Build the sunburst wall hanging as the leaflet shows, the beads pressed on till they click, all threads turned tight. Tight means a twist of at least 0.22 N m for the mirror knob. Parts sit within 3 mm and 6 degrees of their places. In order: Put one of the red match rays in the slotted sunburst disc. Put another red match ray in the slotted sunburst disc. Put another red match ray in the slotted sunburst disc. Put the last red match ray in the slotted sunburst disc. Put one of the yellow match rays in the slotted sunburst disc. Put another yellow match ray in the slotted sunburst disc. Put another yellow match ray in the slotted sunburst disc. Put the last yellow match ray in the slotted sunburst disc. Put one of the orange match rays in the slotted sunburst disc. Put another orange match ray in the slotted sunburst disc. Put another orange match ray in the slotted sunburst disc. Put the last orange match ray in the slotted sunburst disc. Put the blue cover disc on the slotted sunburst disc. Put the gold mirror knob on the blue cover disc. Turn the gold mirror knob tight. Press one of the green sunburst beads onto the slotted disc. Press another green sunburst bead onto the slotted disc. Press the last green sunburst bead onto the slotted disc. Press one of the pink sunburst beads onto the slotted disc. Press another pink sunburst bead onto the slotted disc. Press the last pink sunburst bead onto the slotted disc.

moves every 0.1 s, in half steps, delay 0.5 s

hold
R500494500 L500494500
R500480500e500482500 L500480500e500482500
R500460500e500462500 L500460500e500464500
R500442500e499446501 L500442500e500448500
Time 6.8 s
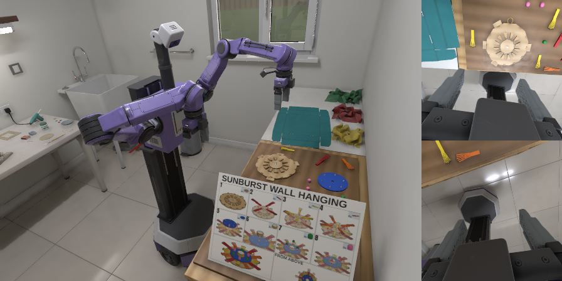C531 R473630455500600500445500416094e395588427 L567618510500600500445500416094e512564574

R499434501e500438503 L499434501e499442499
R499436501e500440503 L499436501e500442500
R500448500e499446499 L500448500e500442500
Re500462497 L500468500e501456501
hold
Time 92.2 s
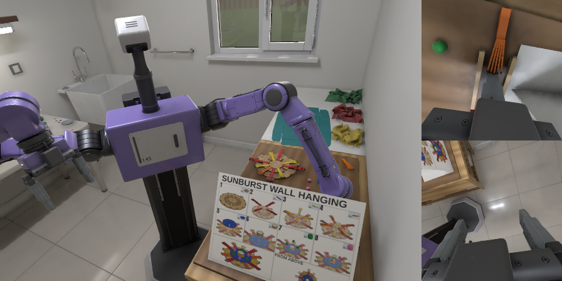C531 R403598362526595484448500415094e319584401 L581693390497600494459493409000e547580443

L550476479
L560484475
L562492472
L552496476
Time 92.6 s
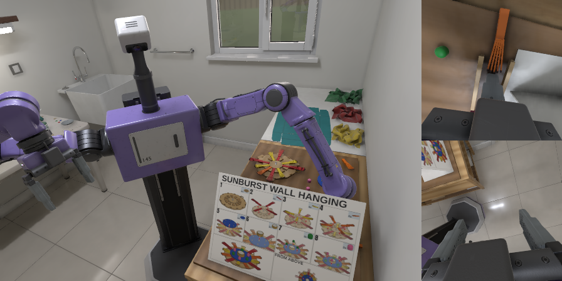C531 R403598362526595484448500415094e319584401 L582691389497600493459493409000e547579443

L540500483
L523500489
hold
hold
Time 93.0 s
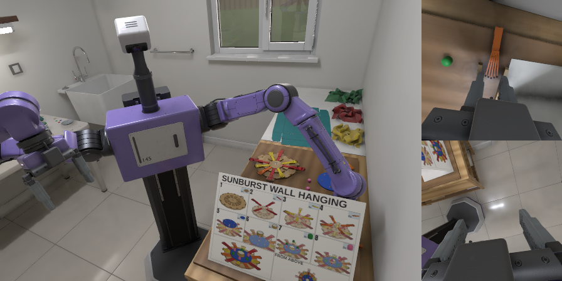C531 R403598362526595484448500415094e319584401 L589687386497600494459493409028e549584443

hold
hold
L500510500496496501495
L501522501494494503500
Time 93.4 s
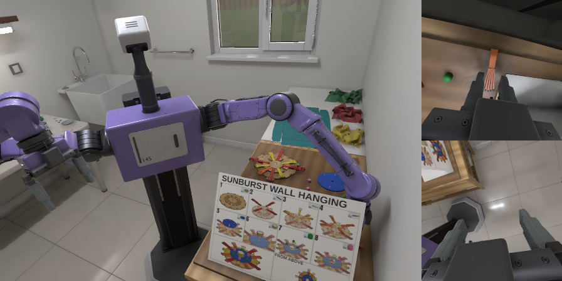C531 R403598362526595484448500415094e319584401 L596687383497600494459493409028e550589441

L501532501494492503500
L501534501
L500528500
L500518500499500499477
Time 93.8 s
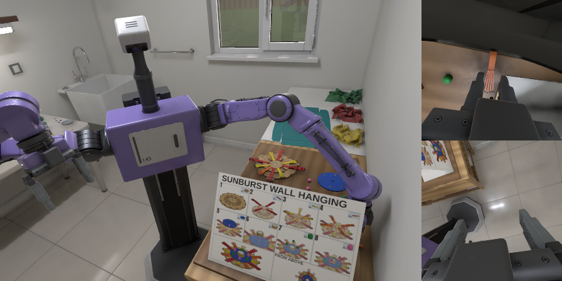C531 R403598362526595484448500415094e319584401 L596687383497600493459493409023e550589441

hold
hold
hold
hold
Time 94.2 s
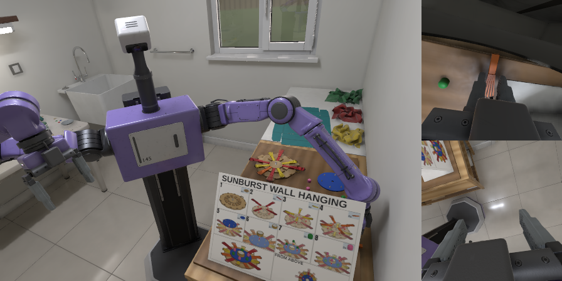C531 R403598362526595484448500415094e319584401 L596691383496600491462490408023e551591441

L499494501
L500478503
L496454513
L490434527500504500500
L480440554500508500500
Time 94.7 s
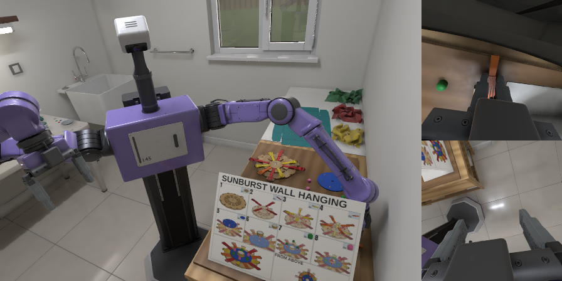C531 R402598362527595484448500415094e319584401 L596692383496599490462490408016e551592441

L468460582501512501500
L457482616501516501500
L447494643501518501500e501426609
L440500661501520501500
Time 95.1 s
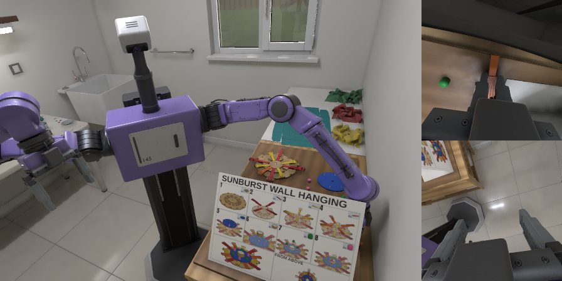C531 R403599362526595484448500415094e319584401 L596689384497599490462490408016e551589442

L434500669501522501500
L431500672501524501500
L430502671501524501500e463436587
L431502672501524501500e450434563
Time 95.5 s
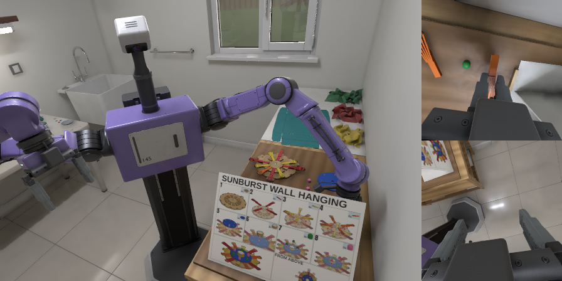C531 R403599362526595484448500415094e319584401 L591682399496599490455490411016e551575455

L434502672501522501500e443436545
L435500674501522501500e440440528
L435498674501522501500e441448511
L435498674501522501500e445454498
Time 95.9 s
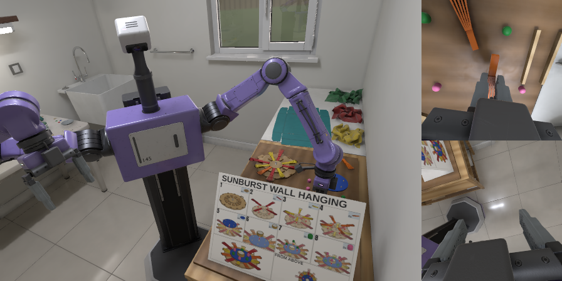C531 R403598362526595484448500415094e319584401 L581682425495599491445490417016e548564473

L438498674503522500500e453464493
L438498674503522500500e465474496
L438498674501522499500e476482498
L438500674501522499500e490492504
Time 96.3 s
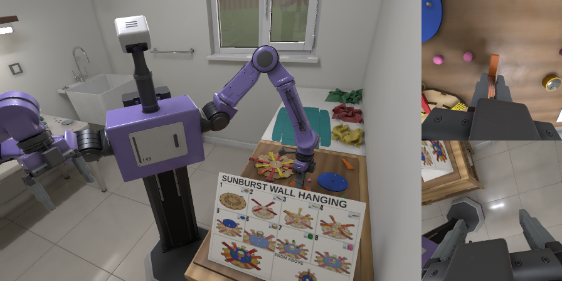C531 R403598362526595484448500415094e319584401 L571682451493599491435489425016e540555479

L440504669501522499500e503502511
L445512655503522500500e520514517
L453522631503518500500e532526521
L464524600503514500500e535528519
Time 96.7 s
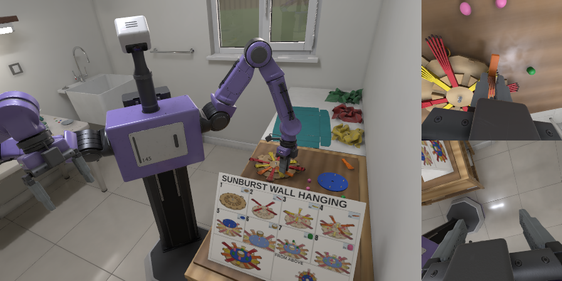C531 R403599362526595484448500415094e319584401 L561682478492599492427489432016e533550480

L477522571503510500500e530524516
L487514541e520516509
Le510508504
L497502508
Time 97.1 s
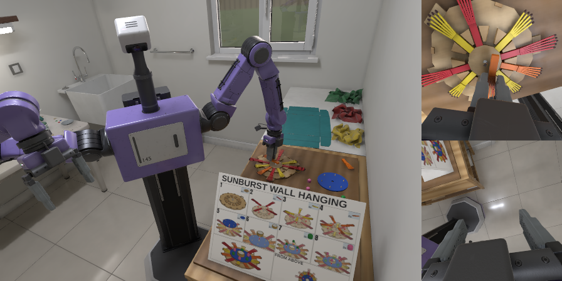C531 R403598362527595484448500415094e319584401 L553684501491599493420489441016e535552483

hold
hold
hold
L500504503500502500500
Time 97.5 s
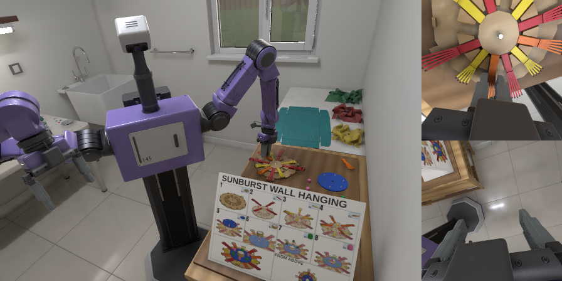C531 R403598362526595484448500415094e319584401 L550687510491599494418489444016e539555485

L499508501500506500500e507508501
L499512501e511510500
L500512500e511510494
L503508497e511510492
L504506493e510508487
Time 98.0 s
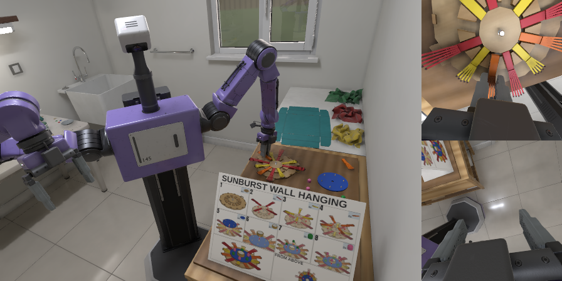C531 R403598362526595484448500415094e319584401 L550687511491599494418489444016e539555485

L504506493e510508487
L503508497e511508489
Le510508490
L503506497499500499511
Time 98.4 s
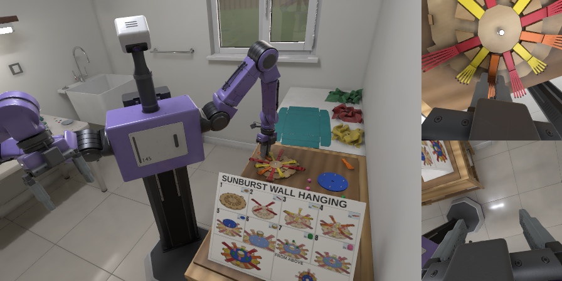C531 R403598362526595484448500415094e319584401 L550689511491599495416489446016e541556485

L501504499e507506490
Le507506487
hold
hold
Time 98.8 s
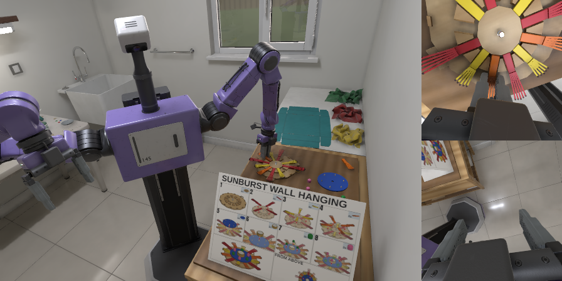C531 R403598362527595484448500415094e319584401 L550689510491599495416489446016e542558483

hold
hold
hold
L500486500e497496480
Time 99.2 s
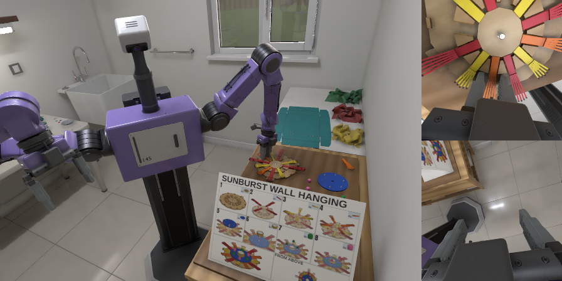C531 R403598362526595484448500415094e319584401 L550690510492599494416490446027e543558481

L501472501e493492459
L511460497500502500500e490492439
L525458494500504500503e492498432
L550468488501510499500e498504438
L576480481501514499500
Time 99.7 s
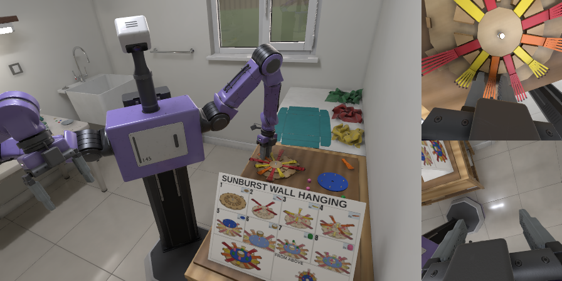C531 R403598362526595484448500415094e319584401 L550690510492599494416490446027e543558481

L609490474503518497500
L633496470503522497500
L649500466501524496500
L657500463501526496500e533544479
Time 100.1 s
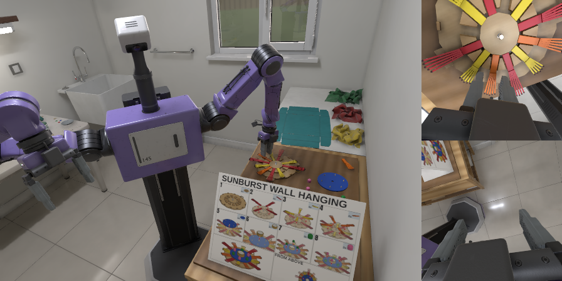C531 R403599362526595484448500415094e319584401 L553684509492600495415490448030e542558471

L659500461500528494500e535550485
L660500460500528494500
L660500460500528494500
L661500461501526493500
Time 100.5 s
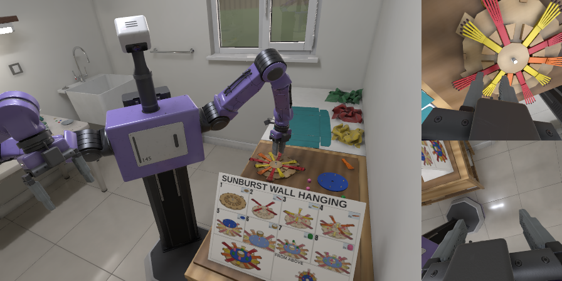C531 R403598362526595484448500415094e319584401 L571683505492600497410492457030e544561466

L660500463501526493500
L660500463501526493500
L660500463501528493500
L657502463500528494500
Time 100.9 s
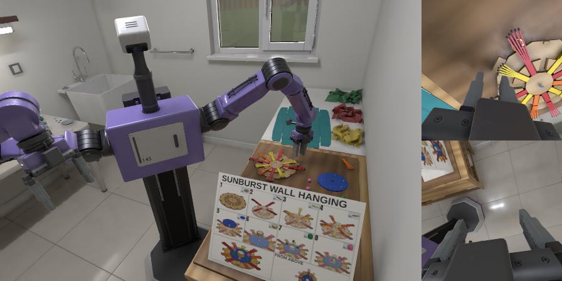C531 R403598362527595484448500415094e319584401 L596683499494600498405494471030e550570464

L643512466500524494500
L622522472500520494500
L591526481500514494500
L562520492500510494500
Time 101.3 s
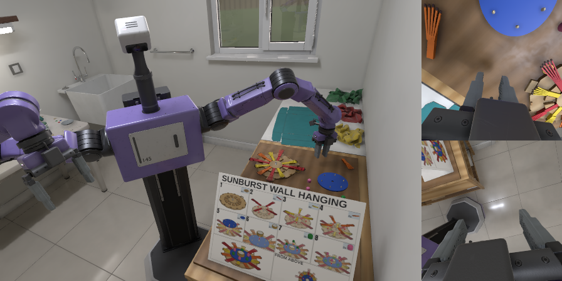C531 R403598362527595484448500415094e319584401 L620683493496600500401496485030e557581467

L537510500
hold
hold
hold
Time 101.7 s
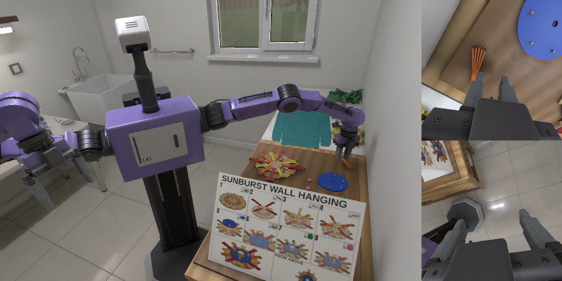C531 R403598362527595484448500415094e319584401 L640686487498600500400498497030e564600475

hold
hold
L500512500
L500524500
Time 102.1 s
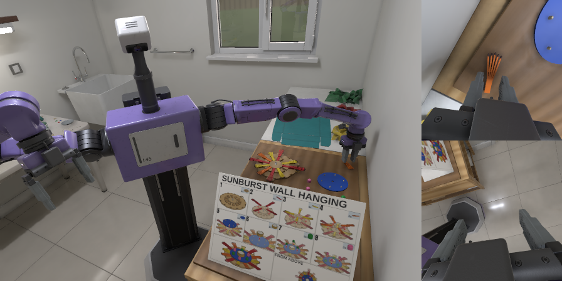C531 R403598362526595484448500415094e319584401 L644687487500600500400500499030e565608478

L501534499
L501536499
L501528501
L500518500499500499470
hold
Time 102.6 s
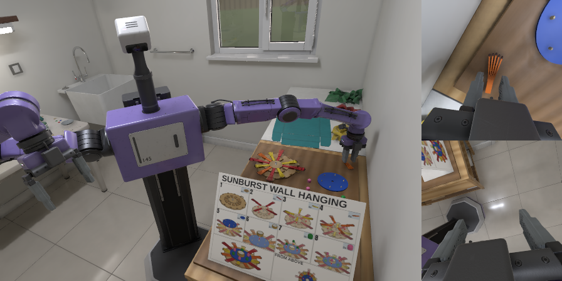C531 R403598362526595484448500415094e319584401 L644688487500600500400500499030e565609478

hold
hold
hold
hold
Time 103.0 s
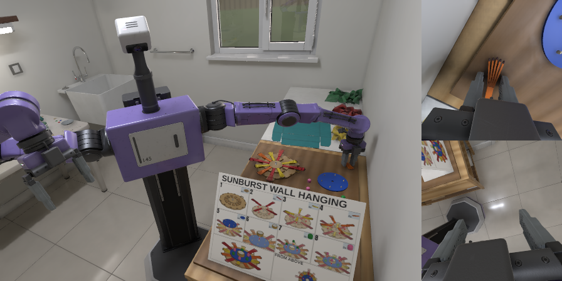C531 R403598362526595484448500415094e319584401 L645693487500600501400500499030e565613479

L500490500
L499474499
L490452496e502436476
L475434494501496501500e495404460
L451438493500490500500
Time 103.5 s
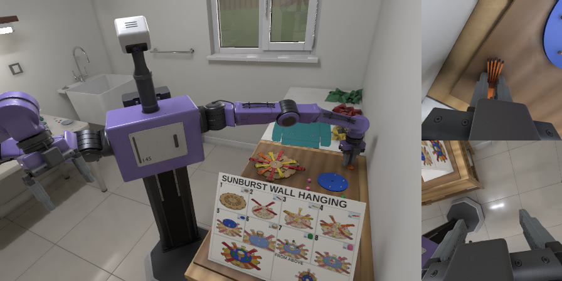C531 R403599362526595484448500415094e319584401 L645693487500600500400500499017e565613479

L424452494500482500500
L391472492500474500500
L364486491501466501500
L343492486501462501500e435382423
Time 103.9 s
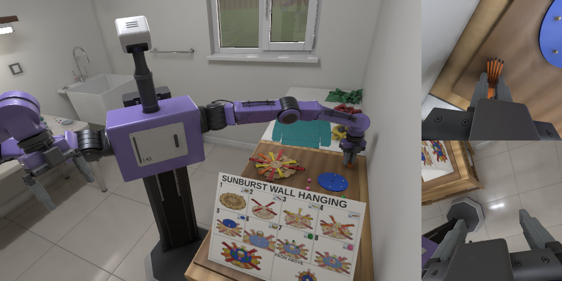C531 R403598362526595484448500415094e319584401 L643688486500600500400500499017e564606476

L333496482501460501500e430396429
L329498481501462501500e428408436
L329500481501462501500e427418449
L330504479501462501500e427428457
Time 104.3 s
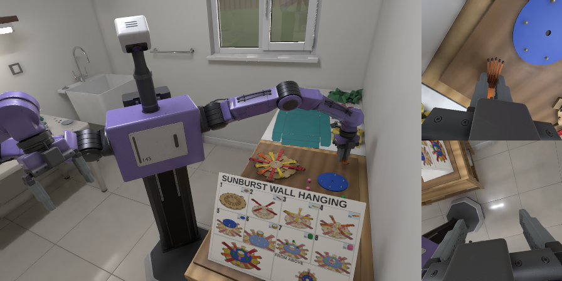C531 R403598362526595484448500415094e319584401 L630683484501600499401501488017e559586466

L332508481500462503500e431436467
L346516481500464503500
L367526482500470503500
L400528487500478503500
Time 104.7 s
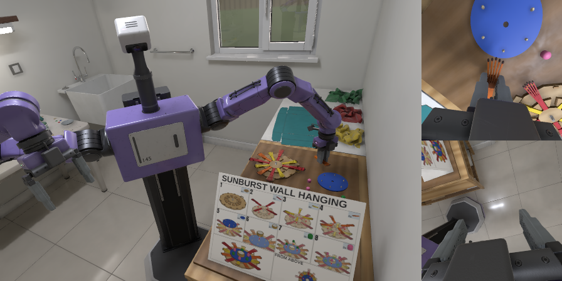C531 R403598362526595484448500415094e319584401 L605682482501600500405501468017e548570456

L431526490500484503500
L460516494
L480510497
hold
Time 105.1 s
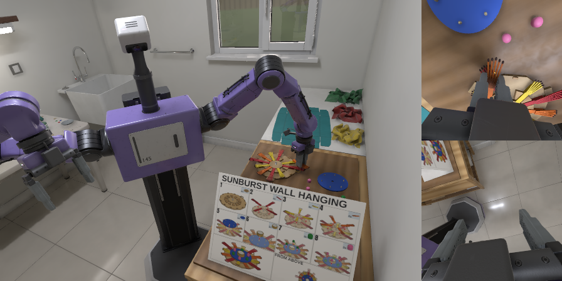C531 R403598362526595484448500415094e319584401 L581684479501600500413501450017e539561453

hold
hold
L500500500
hold
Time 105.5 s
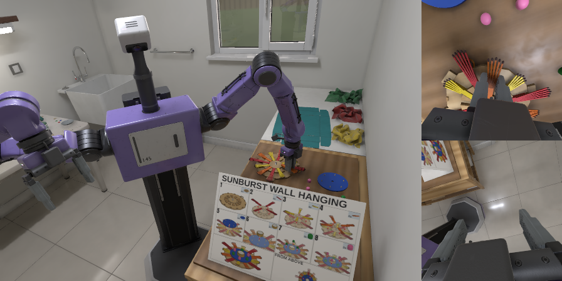C531 R403598362526595484448500415094e319584401 L572687478500600500417500444017e538559454

L501508499500504500500
L503516494500506500500
L503520494500506500500
L501518499
L499510504
L496506507
L496504507
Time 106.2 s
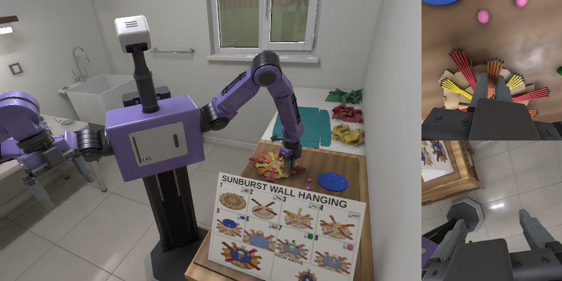C531 R403598362526595484448500415094e319584401 L572687478500600500417500445017e538560454

L496508504
hold
L500506500500500500511
hold
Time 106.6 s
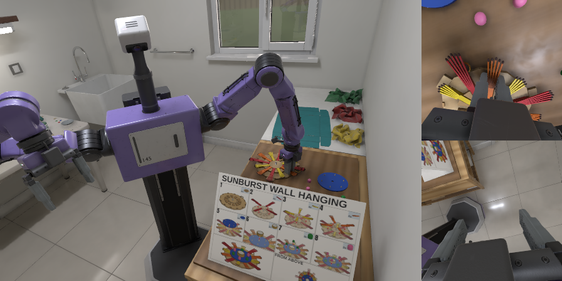C531 R403598362526595484448500415094e319584401 L572690478500600500416500446017e540561455

hold
hold
hold
hold
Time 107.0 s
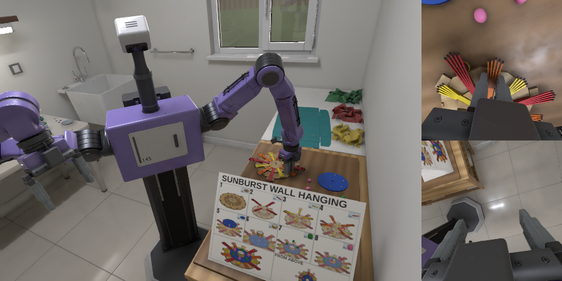C531 R403598362526595484448500415094e319584401 L572691478500600500416500446018e541561456

L500486500
L501472499
L506456492500496500500
L513452479501492501503
L526460458501482501500e464500440
L540474435500472500500e472514432
